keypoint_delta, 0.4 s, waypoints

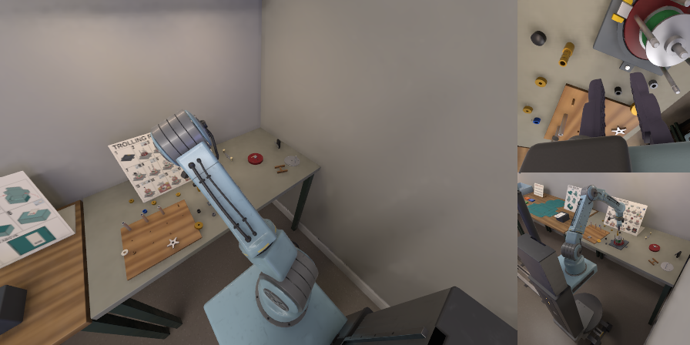R -257 583 577, 0 100 0, 96 0 -27, 24. Base. Camera 1512, 0 70 72, 100 0 0

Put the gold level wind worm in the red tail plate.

R437541515504500497496500502 B500500500
